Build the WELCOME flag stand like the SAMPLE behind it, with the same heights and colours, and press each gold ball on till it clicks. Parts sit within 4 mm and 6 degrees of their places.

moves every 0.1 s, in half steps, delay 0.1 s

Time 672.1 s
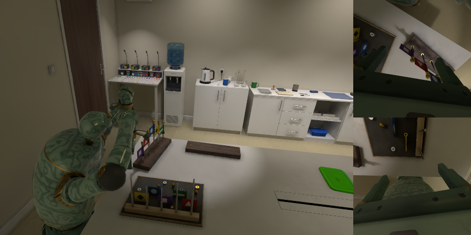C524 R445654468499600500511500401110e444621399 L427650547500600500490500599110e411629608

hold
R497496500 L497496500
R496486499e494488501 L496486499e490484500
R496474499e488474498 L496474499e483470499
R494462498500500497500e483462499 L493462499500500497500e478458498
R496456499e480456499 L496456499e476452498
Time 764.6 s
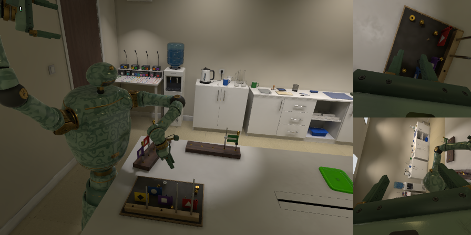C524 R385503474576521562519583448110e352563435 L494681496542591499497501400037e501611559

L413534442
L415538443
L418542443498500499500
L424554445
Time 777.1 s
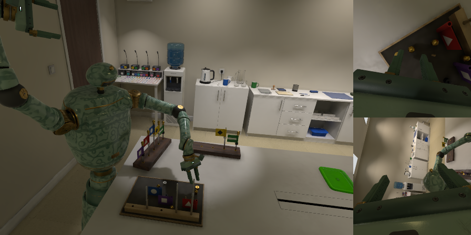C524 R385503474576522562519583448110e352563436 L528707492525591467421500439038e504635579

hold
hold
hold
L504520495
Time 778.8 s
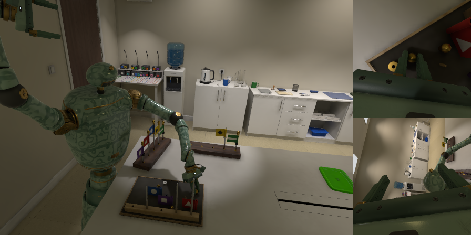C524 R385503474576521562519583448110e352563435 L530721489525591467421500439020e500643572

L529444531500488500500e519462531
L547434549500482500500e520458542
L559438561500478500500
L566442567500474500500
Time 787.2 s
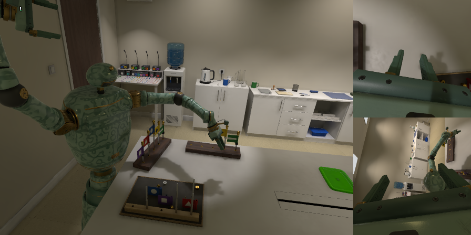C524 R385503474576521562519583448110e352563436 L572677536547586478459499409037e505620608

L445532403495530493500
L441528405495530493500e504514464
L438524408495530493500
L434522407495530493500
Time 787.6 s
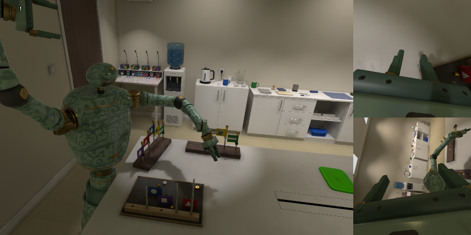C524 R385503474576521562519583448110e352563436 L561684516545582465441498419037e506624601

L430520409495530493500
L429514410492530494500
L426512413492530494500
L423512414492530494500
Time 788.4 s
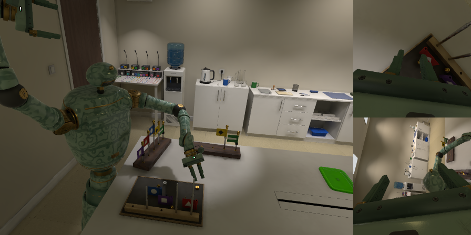C524 R385503474576521562519583448110e352563435 L530691478531575442412499452037e505633582

L442530410494524495500
L452538411494522495500
L472538427495514496500
L491534448498508499500
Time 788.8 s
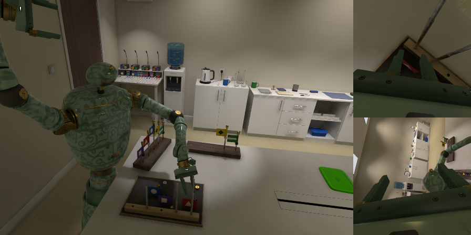C524 R384503474576521562519583448110e352563435 L518698459522571434405500468037e500638567

L500518474
L501506493
hold
hold
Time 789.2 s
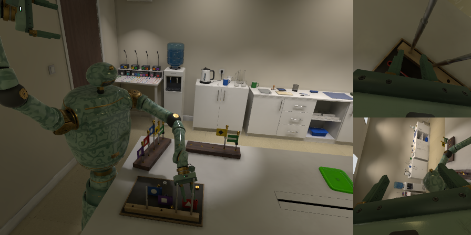C524 R385503474576521562519583448110e352563435 L517702454521571433405500470037e497641560

L505512488
L509526474
L511534468
L511530470
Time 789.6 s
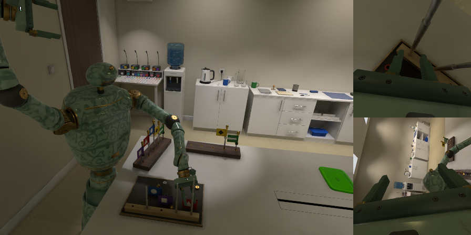C524 R385503474576521562519583448110e352563435 L519705451521571433405500470037e495642556

L509528474
L508524478
L506514487
hold
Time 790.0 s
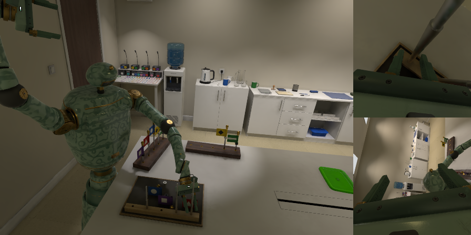C524 R385503474576521562519583448110e352563435 L521711445521571433405500470037e487645547

hold
L499498502498500499463
hold
hold
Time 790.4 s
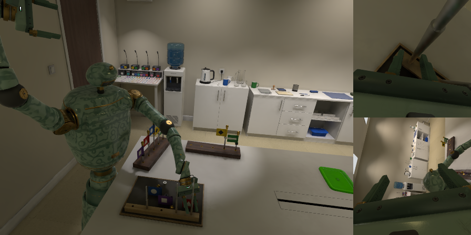C524 R385503474576521562519583448110e352563435 L521711445521571433405500470022e486646546

hold
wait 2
L500488500
L500474500
L500454500
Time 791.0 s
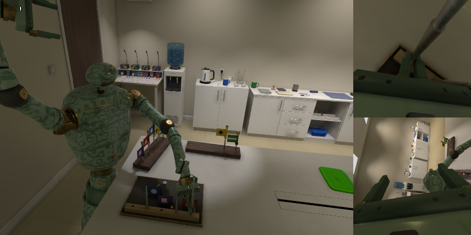C524 R385503474576521562519583448110e352563435 L521710445522571432405500470009e487646546

L503440505500498500500e529460519
L527438527500486500500
L553446552500474500500
L571464568500466503500
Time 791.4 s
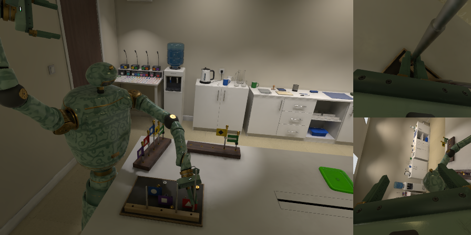C524 R384503473576521562519583448110e352563435 L524698449526571434407500463009e493638551

L578478575499464502500
L579488578500462500500
L579492578501460498500
L580496579501460498500
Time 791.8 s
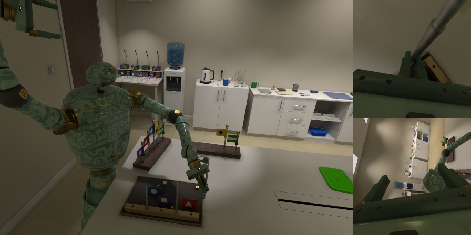C524 R385503474576521562519583448110e352563435 L541694464542571444420500440009e499635562

L579498580500462500500
L578498582500462500500
L572500583500460500500
L568500584500460500500
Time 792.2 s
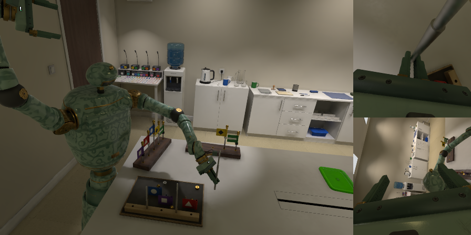C524 R385503474576521562519583448110e352563435 L558694481557571458440500420009e502635569

L562498585500460500500
L557498588500462500500
L552498592500462500500e508492525
L545498594501460498500
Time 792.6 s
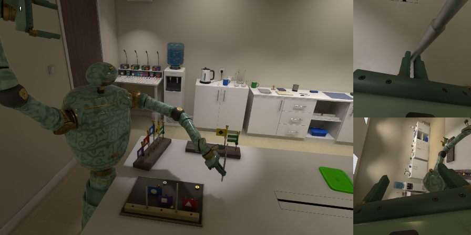C524 R385503474576521562519583448110e352563435 L571694499566571475465500406009e503635574

L539498594501460498500
L532500596500462500500
L526500597500462500500
L521500600502462501500
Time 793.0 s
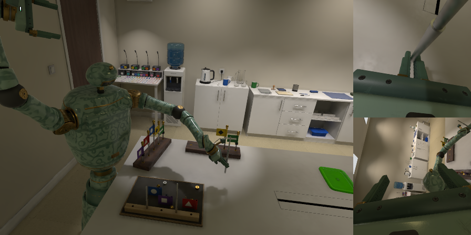C524 R385503474576521562519583448110e352563435 L579694519571571495493500400009e504635581

L516498604502460501500
L509498606500460500500
L505500608500460500500
L499500608500462500500e501492543
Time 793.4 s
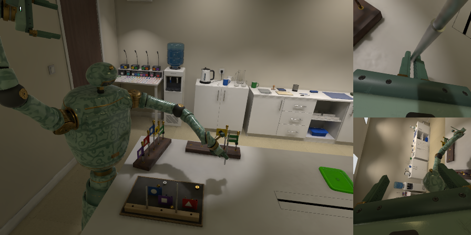C524 R385503474576521562519583448110e352563435 L582694541569571515522500402009e505635589

L495500610500462500500
L491500612502462501500
L489502610502460501500
L489502608500460500500
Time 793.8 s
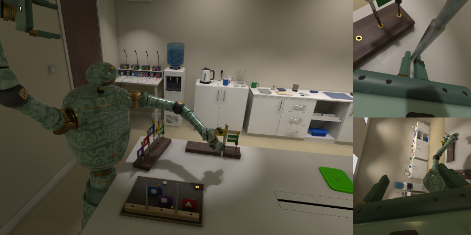C524 R385503474576521562519583448110e352563435 L581694565562571534548500412009e504633599

L488506609500460500500
L488510612502462501500
L488514606502464501500
L490522585500470500500
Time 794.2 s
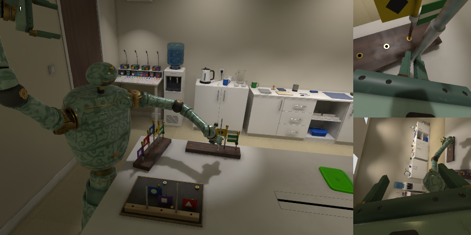C524 R385503474576521562519583448110e352563435 L579696588550571550571500430009e503633607

L493526556500478500500
L497518529
hold
hold
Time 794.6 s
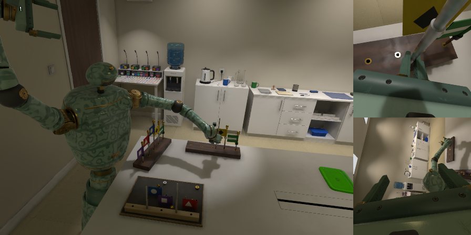C524 R385503474576521562519583448110e352563435 L578700598542571556580500440009e502635609

hold
L493504515
L488510534
L483514549
L481514549
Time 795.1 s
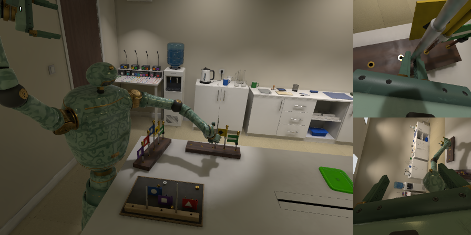C524 R385503474576521562519583448110e352563435 L577702603543571556579500439009e501635612

L485510534
L494506516
L499506504e500496500
L499510502e504498495
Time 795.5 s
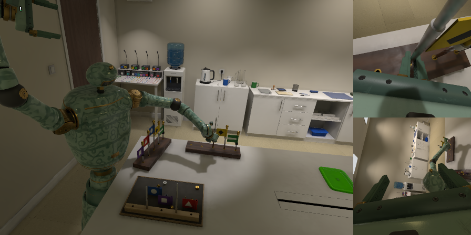C524 R385503474576521562519583448110e352563435 L575704609543571556579500439009e499635618

L500510500
L500508500
hold
hold
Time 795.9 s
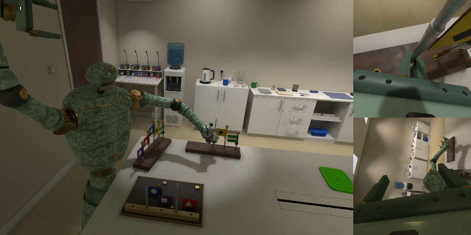C524 R385503474576521562519583448110e352563435 L575706609542571556579501439009e499635617

L499500502
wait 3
L500514500
L500526500
L500526500
L499516502
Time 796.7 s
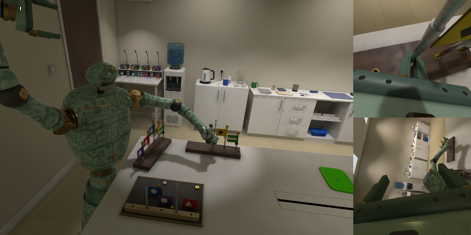C524 R384503474576521562519583448110e352563435 L575709609542571556580500439009e500636616

L499508502
hold
hold
hold
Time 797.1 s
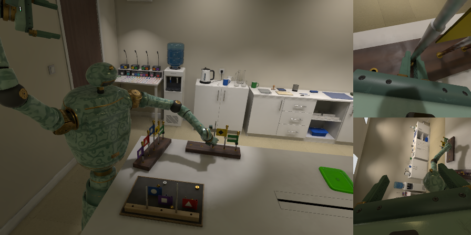C524 R384503474576521562519583448110e352563435 L574711609543571556579500439009e500637615

L500500500
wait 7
L500500500500500500528
hold
hold
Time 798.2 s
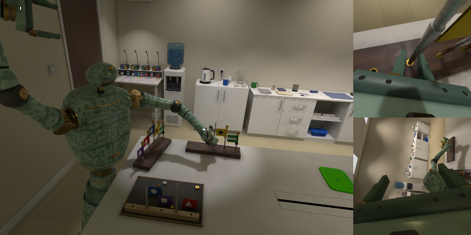C524 R385503474576521562519583448110e352563435 L575711609543571556579501439036e500637615

hold
hold
hold
hold
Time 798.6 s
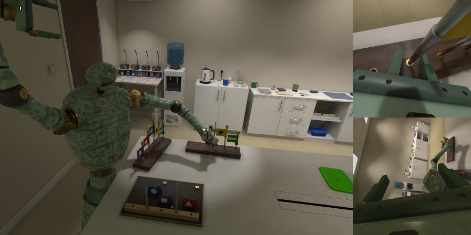C524 R385503474576521562519583448110e352563435 L575711609543571556579501439037e500638615

hold
L480498473
L459496443500502500500
L447492423500506500500
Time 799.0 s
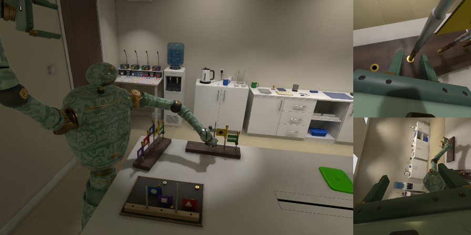C524 R385503474576521562519583448110e352563435 L572711605543571556579500439037e500637615

L446488414500510500500
L448482408500514500500
L451476405501518498500
L455470403501522498500e509494476
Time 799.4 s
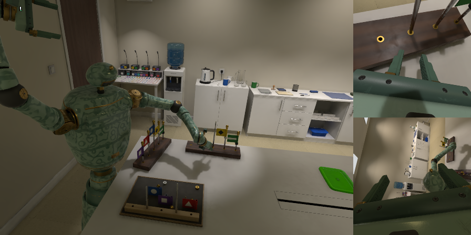C524 R385503474576521562519583448110e352563435 L561708587548571552574500433037e500638614

L458468403500524500500
L462464404500526500500
L464462403501530498500
L464460405501532498500
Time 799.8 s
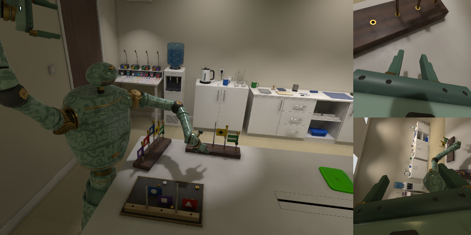C524 R385503474576521562519583448110e352563435 L552701567557570543560500420037e502637609

L462460404501534498500
L458462403501534498500
L454468405501534498500e509494461
L447472407500536500500
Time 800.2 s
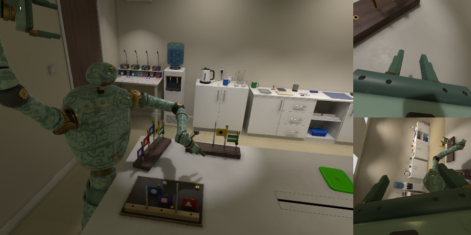C524 R385503474576521562519583448110e352563435 L543693547567569528538500408037e503636602

L442480410500538500500
L436486414500536497500
L429492416500536497500
L425498421501538498500
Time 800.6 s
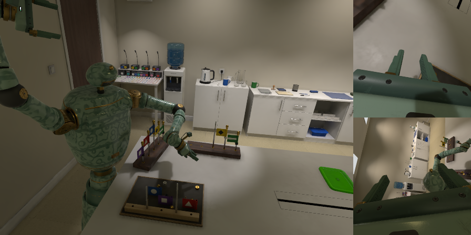C524 R385503474576521562519583448110e352563435 L530689528573568509512500401037e504636593

L422504425501538498500
L415510430498536499500
L413512433498536499500e491514451
L413514433498534499500
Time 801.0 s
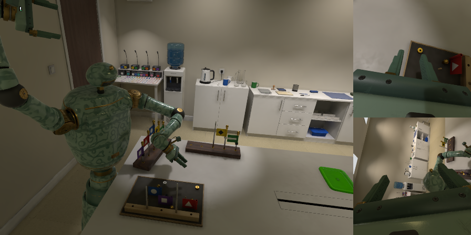C524 R385503474576521562519583448110e352563435 L513690512573567489485500401037e503640584

L413514433498534499500
L413516433500532500500
L417512434500528500500
L432510444500520500500
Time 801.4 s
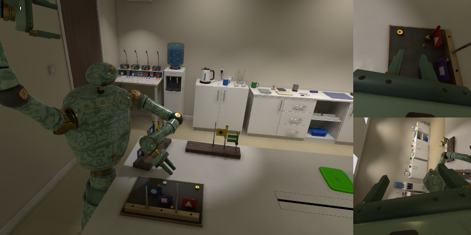C524 R385503474576521562519583448110e352563435 L495693498569566472462500407037e500644572

L452506458500514500500
L475502477
hold
hold
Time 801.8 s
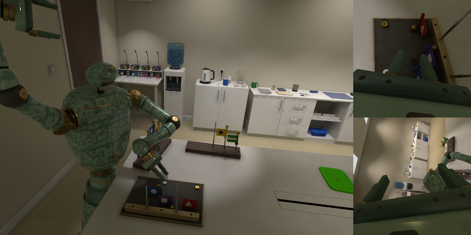C524 R384503474576521562519583448110e352563435 L486695490567566466455500411037e496647563

hold
L500498500 B500499501
B504493509
B511483524
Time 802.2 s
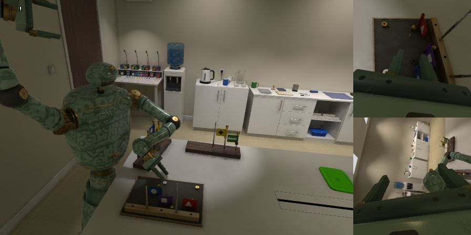C524 R385503474576521562519583448110e352563435 L486694491567566466455500411037e496647564

B518473540
B522467549
B522466549
B519470542
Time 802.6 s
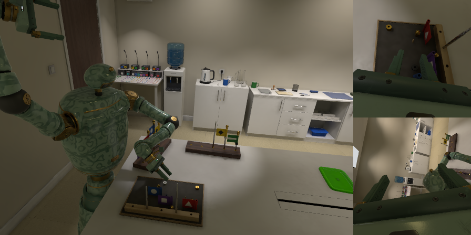C524 R393503460568521570525583451110e363563421 L492695489570567474466500406037e494647563

B512480529
B505492513
hold
hold
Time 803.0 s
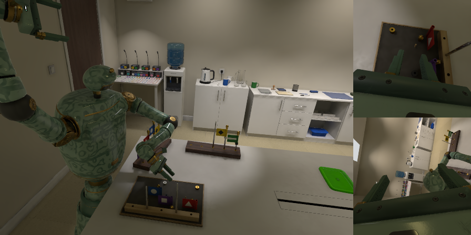C524 R399503453562521575528584453110e374563410 L496695489572567480472500404037e491647563

hold
hold
hold
hold
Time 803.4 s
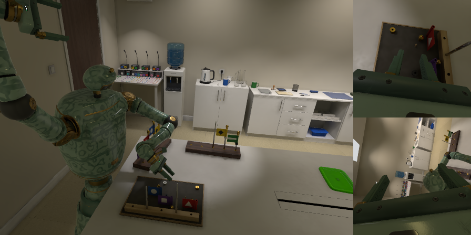C524 R399503454563521575528583453110e374563410 L496695490572567479472500404037e491647563

hold
hold
L495500496
L470500483500504500500
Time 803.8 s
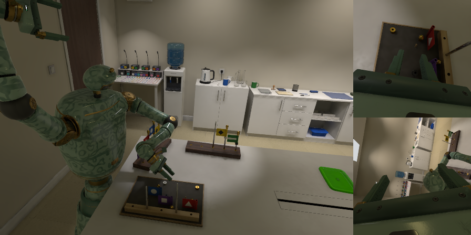C524 R399503454563521575528583453110e374563410 L496694490572566479472500404037e491647563

L440500466500510500500
L422500446498520499500
L414502434500528497500
L413504429500534497500
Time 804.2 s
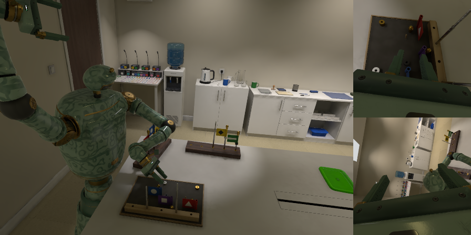C524 R399503454563521575528583453110e374563410 L483695481570566472463500407037e488650556

L413506429498536499500
L416508429498536499500
L420516434498536499500e476490444
L443528453498526499500
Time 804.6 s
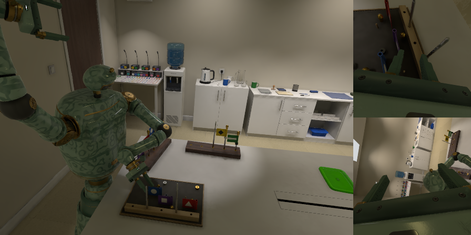C524 R399503454563521575528583453110e374563410 L465697466561565455441501420037e482651543

L469536475500516500500
L486528491
hold
hold
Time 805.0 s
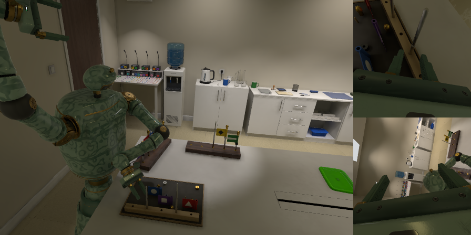C524 R399503454563521575528583453110e374563410 L459702461557565449433501426037e479651538

hold
L512512489
L525524479
L530528476
L526528478
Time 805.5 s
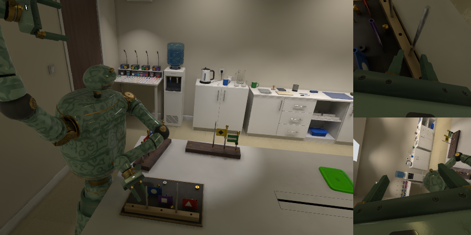C524 R399503454563521575528583453110e374563410 L461705459557565449433501426037e479651537

L522526482
L518520484
L510512490
L503504497
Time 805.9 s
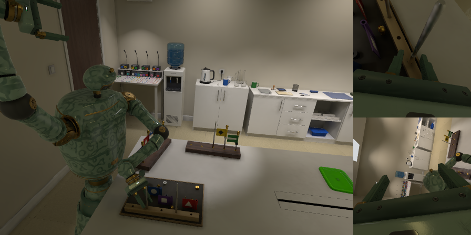C524 R399503454563521575528583453110e374563410 L466711455557565449433501426037e478650535

hold
L500498500499500502463
hold
hold
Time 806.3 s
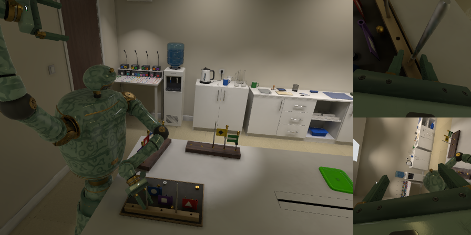C524 R399503454563521575528583453110e374563410 L467711454556565449433500426022e478650535

hold
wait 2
L499488502
L499474502
L499454502
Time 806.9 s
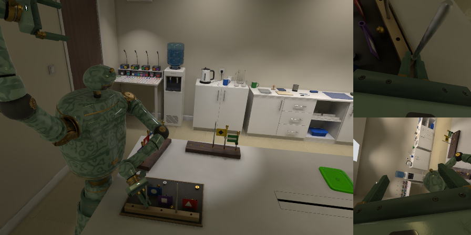C524 R399503454563521575528583453110e374563410 L467710454556565449433500426009e478650536

L502438504
L520426517500492500500e524466512
L542424534500482497500e529466521
L565440553500472497500
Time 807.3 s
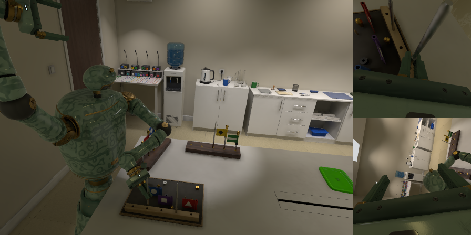C524 R399503454563521575528583453110e374563410 L469696456558565451435500424009e482645537

L583460569500466500500
L593478576500462500500
L596488579500460500500
L595498580501460498500
